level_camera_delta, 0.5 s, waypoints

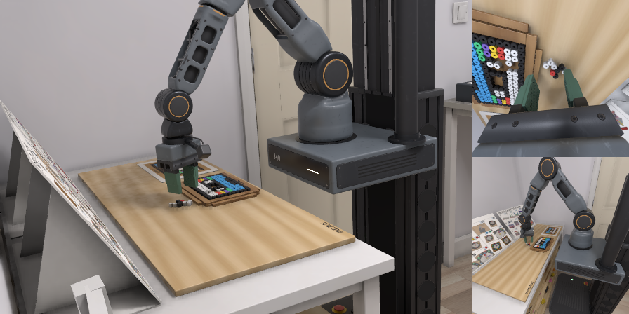R -154 368 1192, 0 100 0, -64 0 -77, 43. Base. Camera 1208, -2 25 97, 100 8 0

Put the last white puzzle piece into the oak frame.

R493515491500449500500
